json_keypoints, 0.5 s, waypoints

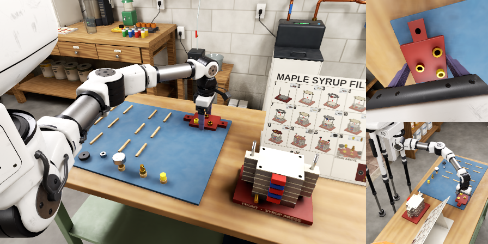R 897 -87 24, 0 1 -100, -100 -2 0, 90. Base. Camera 130 -317 567, 76 32 -57, 37 -93 -3
{"arm": {"points": [896.4, -87.6, 143.9, 951.7, -85.4, 24.1, 842.1, -87.9, 23.7]}, "base": [0.0, 0.0, 0.000]}

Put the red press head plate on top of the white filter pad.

{"arm": {"points": [894.0, -90.0, 178.7, 943.5, -88.0, 58.9, 845.6, -90.2, 58.5]}, "base": [-0.1, 0.0, 0.000]}
